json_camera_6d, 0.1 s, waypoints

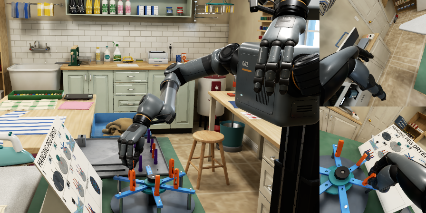R -93 192 1196, -8 99 9, -56 3 -83, 1, tips 17 38 122, 25 59 125, 6 53 123, -14 43 56. L 225 -50 728, -1 97 25, 47 -21 86, 96, tips 17 13 122, 29 -106 123, 6 -107 125, -18 -107 121. Base. Camera 605, 2 -97 -24
{"right": {"position": [-0.093, 0.192, 1.196], "rotation": [0.823, 0.111, -0.557, -0.563, 0.030, -0.826], "gripper": 0.001, "thumb": [0.017, 0.038, 0.122], "index": [0.025, 0.059, 0.125], "middle": [0.006, 0.053, 0.123], "ring": [-0.014, 0.043, 0.056]}, "left": {"position": [0.225, -0.050, 0.728], "rotation": [-0.883, -0.127, 0.451, 0.468, -0.211, 0.858], "gripper": 0.096, "thumb": [0.017, 0.013, 0.122], "index": [0.029, -0.106, 0.123], "middle": [0.006, -0.107, 0.125], "ring": [-0.018, -0.107, 0.121]}, "base": [0.000, 0.000, 0.000]}

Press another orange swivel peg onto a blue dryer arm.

{"right": {"position": [-0.093, 0.193, 1.196], "rotation": [0.823, 0.112, -0.557, -0.563, 0.032, -0.826], "gripper": 0.000, "thumb": [0.017, 0.039, 0.122], "index": [0.025, 0.059, 0.126], "middle": [0.006, 0.053, 0.124], "ring": [-0.013, 0.043, 0.056]}, "left": {"position": [0.225, -0.050, 0.728], "rotation": [-0.879, -0.129, 0.459, 0.476, -0.210, 0.854], "gripper": 0.096, "thumb": [0.017, 0.013, 0.122], "index": [0.029, -0.106, 0.123], "middle": [0.006, -0.107, 0.125], "ring": [-0.018, -0.107, 0.121]}, "base": [0.000, 0.000, -0.001]}
